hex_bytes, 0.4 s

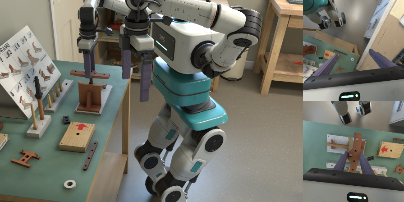R -232 689 1306, 0 100 1, -13 1 -99, 47. L -22 485 851, 0 100 0, 42 0 -91, 128. Base. Camera 864, 3 53 85, 100 -6 0

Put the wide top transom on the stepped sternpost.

81A83B85B8027FC7B1B5F800800800800800800000800800800
